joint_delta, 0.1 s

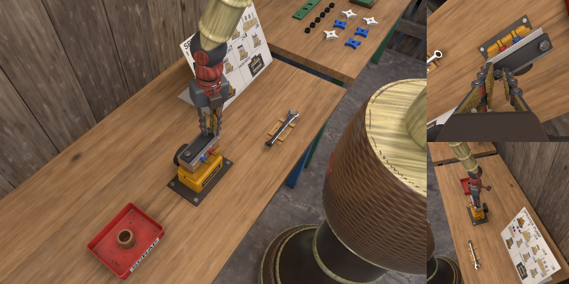R joints 6 26 43 91 0 20 -136, 540 -52 196, 1 0 -100, 77 64 1, 17. Torso joints 455. Camera 354 503 902, 18 -58 -80, -96 -29 0

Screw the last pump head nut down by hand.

R500501500499499501521496
